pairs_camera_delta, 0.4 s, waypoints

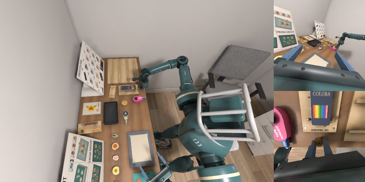R 46 -29 1204, -9 54 83, -36 -80 48, 23. L 71 391 732, -57 -67 48, 82 -49 29, 110. Base. Camera 1004, 7 -55 -83

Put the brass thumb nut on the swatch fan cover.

R: position x=-10 y=-26 z=-43 rotation rx=-0.1 ry=-0.6 rz=-1.5 grip=-9 | L: position x=+0 y=+0 z=+0 | base forward=+0 left=+0 turn_left=+0.0
